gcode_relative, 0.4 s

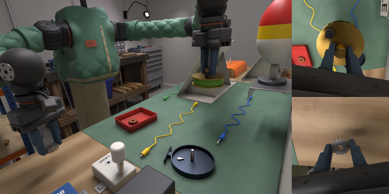R 694 -464 921, 0 1 -100, 40 -92 -1, 36. L 902 -19 1060, 0 0 -100, 95 -32 0, 23. Base. Camera 1154 -508 1174, -71 62 -34, 67 73 -8

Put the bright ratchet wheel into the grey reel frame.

T1 G91 G1 X43.7 Y80.8 Z10.0 A0.0 B0.0 C0.0 S26.0
T2 G91 G1 X0.8 Y0.4 Z-0.7 A0.0 B0.0 C0.0 S0.0
